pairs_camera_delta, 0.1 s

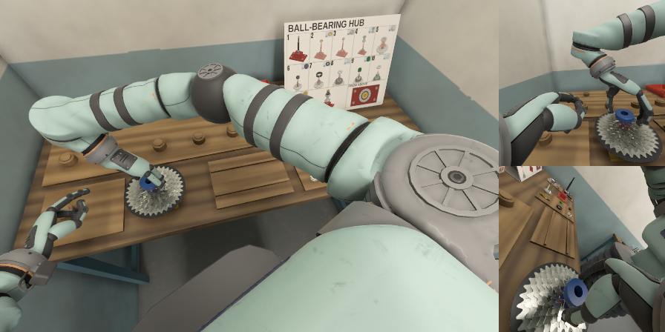R -246 37 529, -5 54 84, 94 31 -14, 54, tips 12 6 104, 18 73 106, 3 73 106. L -317 100 441, 43 -6 90, 60 77 -23, 0, tips 27 -66 80, 24 -92 102, 4 -34 54. Base. Camera 578, 5 -54 -84

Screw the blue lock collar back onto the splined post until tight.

R: position x=+1 y=-1 z=+0 rotation rx=+0.2 ry=+0.1 rz=-0.2 grip=+1 index index_x=+0 index_y=+0 index_z=+0 middle middle_x=-1 middle_y=+0 middle_z=+0 | L: position x=+0 y=+0 z=+0 thumb thumb_x=+0 thumb_y=+0 thumb_z=+0 index index_x=+0 index_y=+1 index_z=+0 middle middle_x=+0 middle_y=+0 middle_z=+0 | base forward=+0 left=+0 turn_left=+0.0
